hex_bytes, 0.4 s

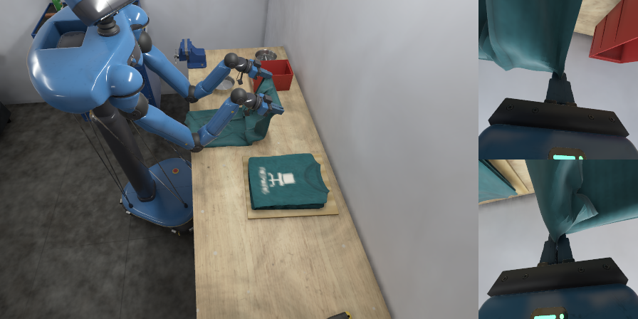R 217 884 923, 88 45 12, -13 0 99, 7. L 181 884 1184, 88 45 13, -14 0 99, 2. Base. Camera 1991, 2 81 58, 100 -3 0

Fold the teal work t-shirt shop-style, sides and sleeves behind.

8D57FDAAE7FE8BF7FEEC98D77FBAA280F8C0808FFF800800800
